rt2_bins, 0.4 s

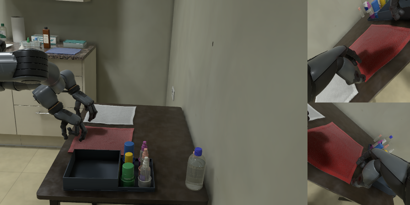R 423 103 825, 2 0 -100, 100 -5 2, 49, tips 17 14 124, 26 79 125, 6 79 125, -13 40 67. L 428 336 814, 2 -1 -100, -97 24 -3, 40, tips 16 -18 124, 26 -75 125, 6 -76 124, -13 -40 66. Base. Camera 695 -1025 1420, 5 94 -35, 100 -3 6

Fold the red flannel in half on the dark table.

0 124 129 122 128 127 129 126 128 128 128 128 128 128 128 128 128 128 128 128 128 128 128 128 128 128 148 128 128 128 128 128 128 128 128 128 128 128 128 128 128 128
